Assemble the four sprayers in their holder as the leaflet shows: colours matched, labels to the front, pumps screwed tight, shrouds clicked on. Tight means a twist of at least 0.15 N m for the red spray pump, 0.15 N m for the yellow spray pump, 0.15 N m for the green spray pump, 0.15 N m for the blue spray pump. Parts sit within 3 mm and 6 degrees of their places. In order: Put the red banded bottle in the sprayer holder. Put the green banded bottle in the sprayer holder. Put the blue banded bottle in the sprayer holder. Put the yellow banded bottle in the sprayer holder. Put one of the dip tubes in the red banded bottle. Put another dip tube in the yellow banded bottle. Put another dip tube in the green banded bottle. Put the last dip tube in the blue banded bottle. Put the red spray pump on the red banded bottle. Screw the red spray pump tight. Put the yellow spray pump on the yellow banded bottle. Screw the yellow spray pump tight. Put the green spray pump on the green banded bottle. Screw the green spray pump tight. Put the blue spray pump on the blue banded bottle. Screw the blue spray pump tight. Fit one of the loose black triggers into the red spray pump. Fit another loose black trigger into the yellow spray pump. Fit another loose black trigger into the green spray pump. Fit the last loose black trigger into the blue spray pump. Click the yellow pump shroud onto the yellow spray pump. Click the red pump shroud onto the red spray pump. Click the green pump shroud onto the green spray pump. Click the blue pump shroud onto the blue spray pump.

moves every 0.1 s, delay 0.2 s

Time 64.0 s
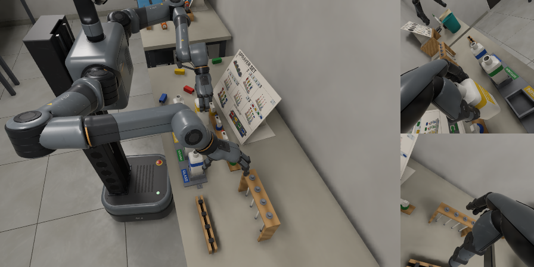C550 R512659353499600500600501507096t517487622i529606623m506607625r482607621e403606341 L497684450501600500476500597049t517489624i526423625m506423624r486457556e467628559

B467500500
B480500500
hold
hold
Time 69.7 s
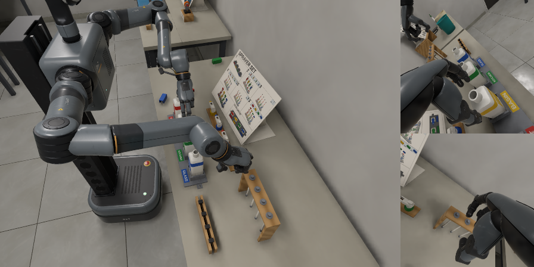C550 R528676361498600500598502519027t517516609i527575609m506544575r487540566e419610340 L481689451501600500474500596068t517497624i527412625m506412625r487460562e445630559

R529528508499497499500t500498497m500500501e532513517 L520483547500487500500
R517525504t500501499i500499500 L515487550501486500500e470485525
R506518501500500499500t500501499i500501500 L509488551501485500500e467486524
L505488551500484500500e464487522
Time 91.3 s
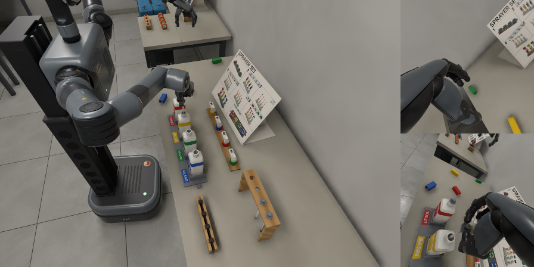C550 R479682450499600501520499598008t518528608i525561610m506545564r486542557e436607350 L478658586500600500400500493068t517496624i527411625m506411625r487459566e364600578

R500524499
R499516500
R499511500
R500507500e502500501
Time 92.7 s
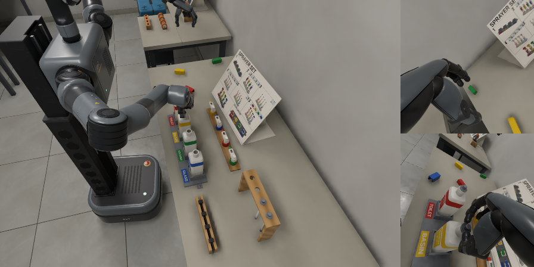C550 R479696450499600501520499598009t518527608i525561610m506545564r486542557e440614351 L478658586500600500400500493068t517496624i527411625m506411625r487459566e364600578

R510474484500505500500t500490500i501512499m500499507r500498506
R519474472500508500500t500494499m500499507r500498508
R525482462500511500500t500498500m500500506
R528492457500513501500m500500504r500500504
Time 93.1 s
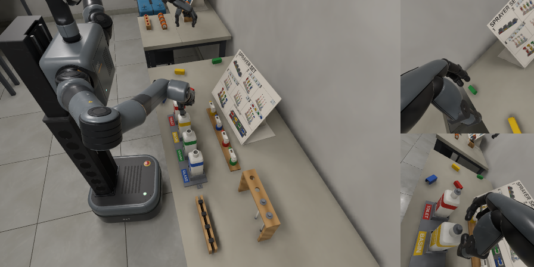C550 R481688446500600501523499597019t518521608i526569609m506544567r487541560e436610349 L478658586500600500400500493068t517496624i527411625m506411625r487459566e364600578

R530498455500513501500
R531501455499513500500m500500502
R530501456499514500500e490498496
R530501456499514500500e492497497
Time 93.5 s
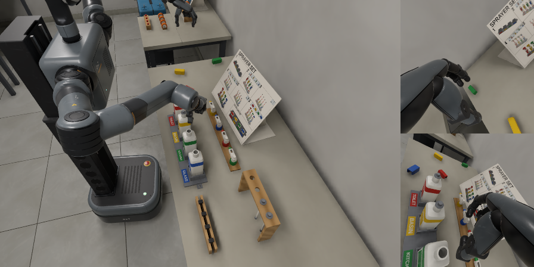C550 R493683428499600502541499591024t518519608i526574609m506543574r487540566e426609344 L478658586500600500400500493068t517496624i527411625m506411625r487459566e364600578

R530501456499513500500
R530502455500513500500
R530501455500513500500
R530501455499514500500
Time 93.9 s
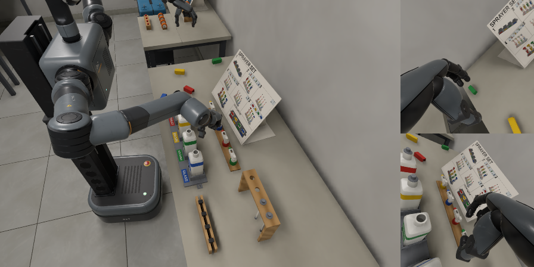C550 R506684409499600501559500581024t518519608i526574609m506543575r487540566e423609342 L478658586500600500400500493068t517496624i527411625m506411625r487459566e364600578

R530501456499514500500
R529501456499513499500
R530501456499513499500e510500505
R530502456499514500500e513502506
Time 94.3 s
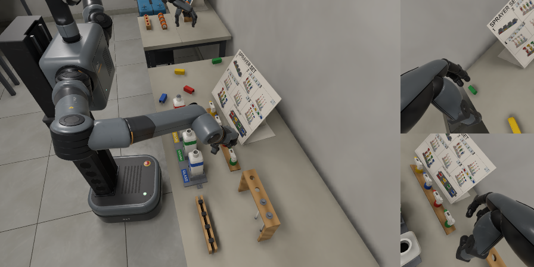C550 R520685389499600501574500567024t518519608i526574609m506543575r487540566e424610342 L478658586500600500400500493068t517496624i527411625m506411625r487459566e364600578

R530500456499513500500e514506506
R529502455499513500500e516508507
R530501455499514499500e519508509
R530502456499514499500e522511511
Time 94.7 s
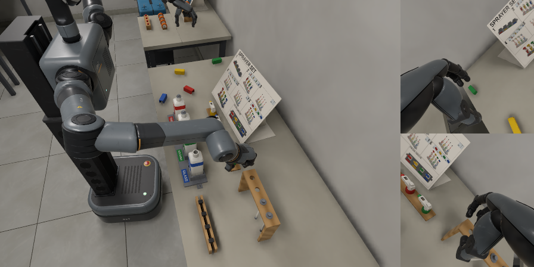C550 R533685369499600501586501551024t518519608i526574609m506543575r487540566e430612345 L478658586500600500400500493068t517496624i527411625m506411625r487459566e364600578

R529504457499513499500e526514514
R527508461499512499500e527516517
R519514473500508499500
R510518487499504499500
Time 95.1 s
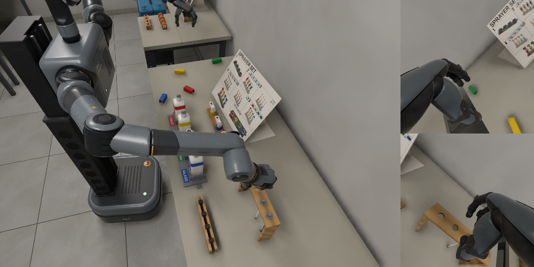C550 R546686349499600500595501532024t518519608i526574609m506543575r487540566e439617350 L478658586500600500400500493068t517496624i527411625m506411625r487459566e364600578

R503512495
hold
R500499500500500500500
hold
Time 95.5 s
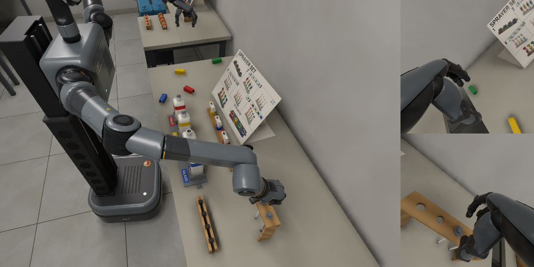C550 R552692341499600500597501524024t518519608i526574609m506543575r487540566e446623355 L478658586500600500400500493068t517496624i527411625m506411625r487459566e364600578

hold
R501506500t500503500i500497500
R501510501t500505500i500495500
R501515501
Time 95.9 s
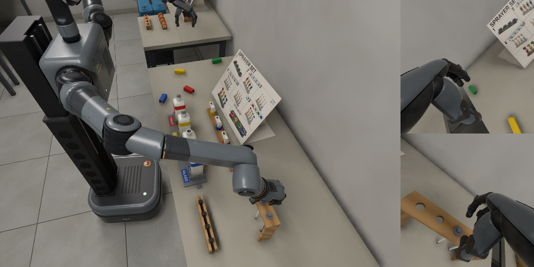C550 R552692341499600500597501524024t518519608i526574609m506543575r487540566e446623355 L478658586500600500400500493068t517496624i527411625m506411625r487459566e364600578

R501517500i500495500
R501516500i500495500
R500512500t500501500i500495500
Rt500502500i500495500
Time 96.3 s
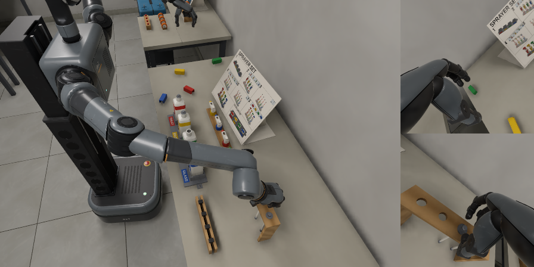C550 R553698341499600500597501524017t518523608i526569609m506543575r487540566e448627356 L478658586500600500400500493068t517496624i527411625m506411625r487459566e364600578

Rt500503500i500495500
R500502500t500504500i500495500
R500502500t500504500i500495500
Rt499504500i500499500
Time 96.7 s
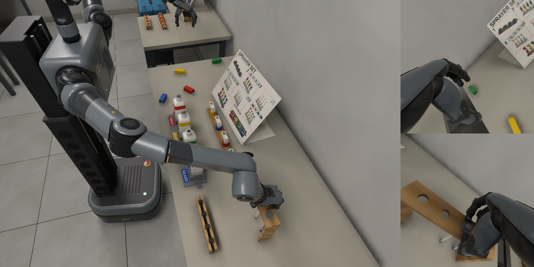C550 R553701341500600500597500524011t518525608i525563609m506543575r487540566e448628357 L478658586500600500400500493068t517496624i527411625m506411625r487459566e364600578

Rt500500499i500499499
Rt500502499i500496498m500500499r500500499
Rt501504498i500494497m500500497r500500497
Ri500493497
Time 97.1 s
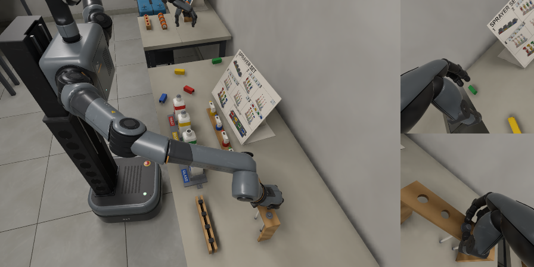C550 R553701341500600500597500524008t517528608i525562609m506543575r487540566e448628357 L478658586500600500400500493068t517496624i527411625m506411625r487459566e364600578

Rt501506498m500500497r500500497
R500500500i499492497m500500497r500500497
R500495500m500500497
R500487500m500500497r500500497
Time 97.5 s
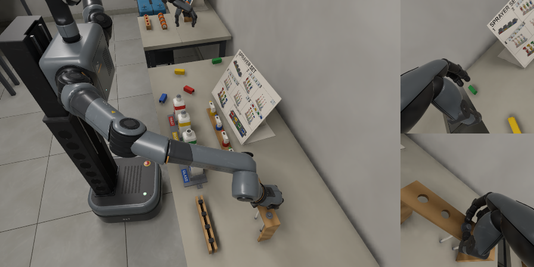C550 R553701341500600500597500524008t518528608i525561609m506543572r487540563e448628357 L478658586500600500400500493068t517496624i527411625m506411625r487459566e364600578

R500475500
R499466500m500500497r500501497e496480497
R499457500
R500451500
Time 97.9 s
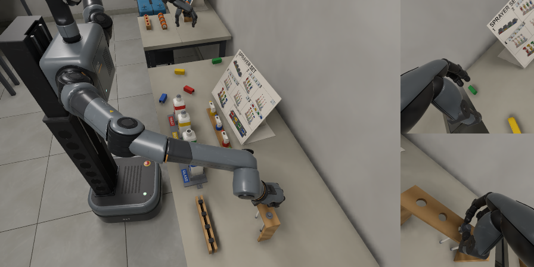C550 R553696341499600500597501524008t518528608i525561610m506543568r487541560e447626356 L478658586500600500400500493068t517496624i527411625m506411625r487459566e364600578

R500449500m500500497r500501498
R500448501
R500447500
R499448501m500501499r500501500e501482506
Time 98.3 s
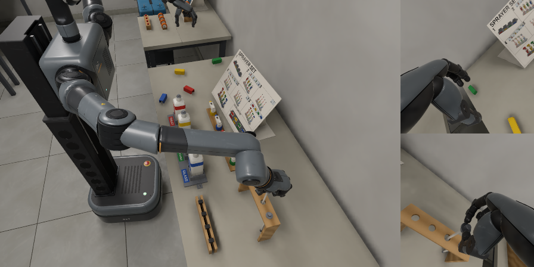C550 R553675342500600500597500524008t518528608i525561610m506543566r487542558e444616354 L478658586500600500400500493068t517496624i527411625m506411625r487459566e364600578

R495450507500498500500e497481503
R490453513500495500500e492481499
R482460521500491501500
R476468529500488501500
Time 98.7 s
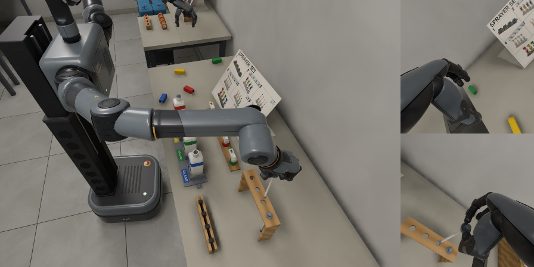C550 R552652343500600500597500525008t518528608i525561610m506544563r486543557e443608355 L478658586500600500400500493068t517496624i527411625m506411625r487459566e364600578

R471479534500486500500
R468489538501484500500
R467497540501484501500
R468502540501484501500
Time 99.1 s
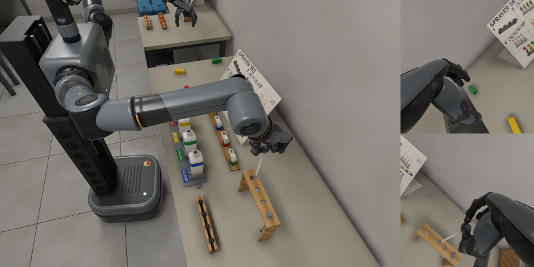C550 R542638355500600499591500541008t518528608i525561610m506544563r486543557e434602350 L478658586500600500400500493068t517496624i527411625m506411625r487459566e364600578

R468506540501483501500
R467508540500483501500
R467510540500484501500
R468511540501484501500
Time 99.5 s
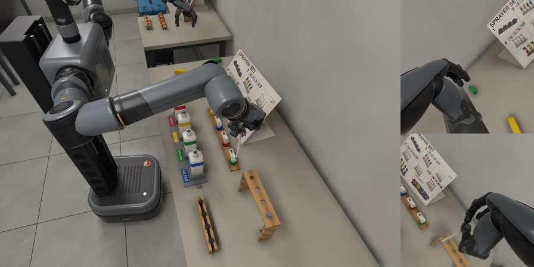C550 R527638372500600500578500562008t518528608i525561610m506544563r486543557e423602345 L478658586500600500400500493068t517496624i527411625m506411625r487459566e364600578

R468512540501484501500
R468512539501484501500
R468512540501484501500e493497499
R468512539501484500500
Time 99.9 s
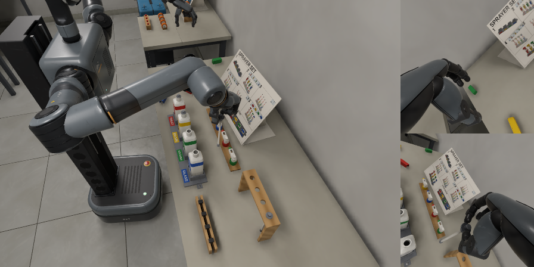C550 R513642390500600499561501579008t518528608i525561610m506544563r486543557e417603342 L478658586500600500400500493068t517496624i527411625m506411625r487459566e364600578

R468511539501483500500
R468512539500484501500
R469515537500485501500
R473517533501486501500
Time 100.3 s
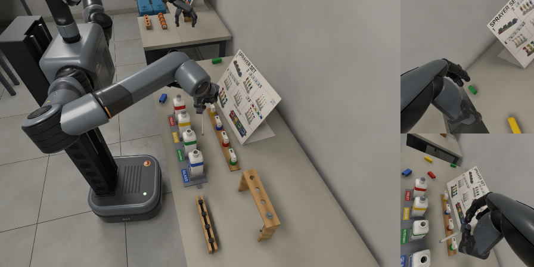C550 R499647407500600500539500592008t518528608i525561610m506544563r486543557e415602342 L478658586500600500400500493068t517496624i527411625m506411625r487459566e364600578

R482519523501491501500
R491519511500496500500
R497512503
R499504500
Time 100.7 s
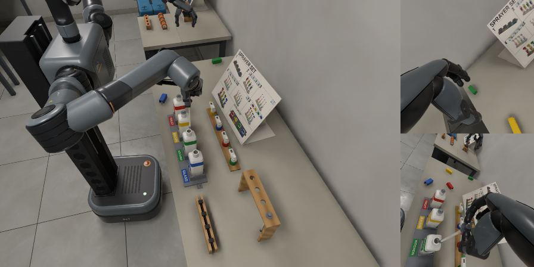C550 R487654421499600499521501598008t518528608i525561610m506544563r486543557e417602342 L478658586500600500400500493068t517496624i527411625m506411625r487459566e364600578

hold
hold
R500500500501499500500
hold
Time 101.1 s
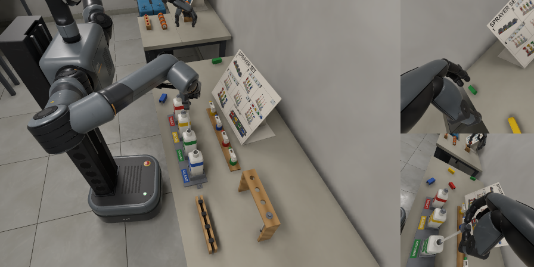C550 R486657422499600499520501598008t518528608i525561610m506544563r486543557e417603342 L478658586500600500400500493068t517496624i527411625m506411625r487459566e364600578

R499500499
hold
R499502500
R500504500
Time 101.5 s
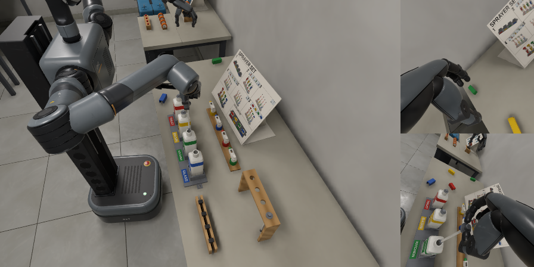C550 R486658422499600500519500598008t518528608i525561610m506544563r486543557e417603342 L478658586500600500400500493068t517496624i527411625m506411625r487459566e364600578

R500507500
R500511500
R500520500
R500528500
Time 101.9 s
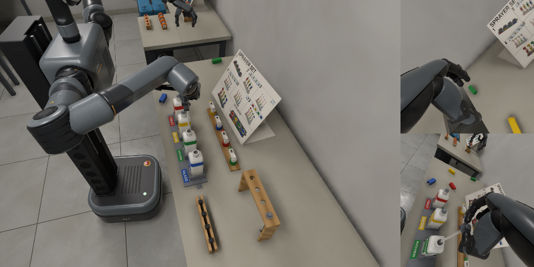C550 R486659422499600500519500598008t518528608i525561610m506544563r486543557e417603342 L478658586500600500400500493068t517496624i527411625m506411625r487459566e364600578

R500534500
R499537500e507504501
R499538500e508504502
R500537500
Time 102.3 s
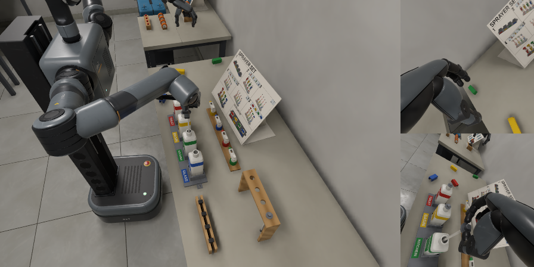C550 R486671422499600500519500598008t518528608i525561610m506544563r486543557e419605342 L478658586500600500400500493068t517496624i527411625m506411625r487459566e364600578

R500536500
R500532500
R500524500
R500516499
